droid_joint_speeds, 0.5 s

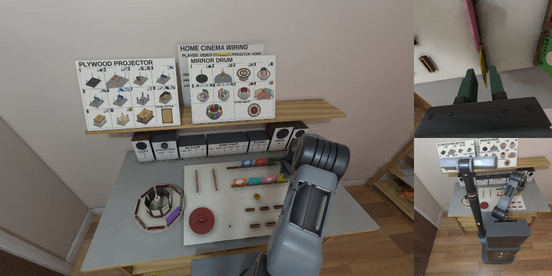R joints 34 46 85 0 50 -125, 497 -300 81, 0 0 -100, 100 1 0, 24. Torso joints 481. Base. Head -6 39. Camera 25 158 740, 77 -8 -63, -10 -100 0

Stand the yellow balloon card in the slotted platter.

[0.01, 0.16, -0.02, 0.00, -0.14, 0.00, 0.81, 0.000, 0.000, 0.000, 0.000, 0.00, 0.00]
